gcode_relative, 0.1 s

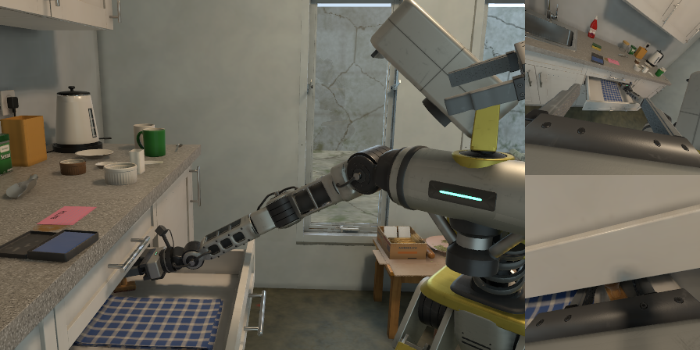R 356 -817 60, 70 -68 -22, -69 -72 0, 54. L 297 66 585, 34 -88 -32, -87 -42 24, 110. Camera 896 352 613, -66 -72 -22, -74 67 1

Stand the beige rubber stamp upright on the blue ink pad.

T1 G91 G1 X0.0 Y0.0 Z0.0 A0.0 B0.0 C0.0 S14.0
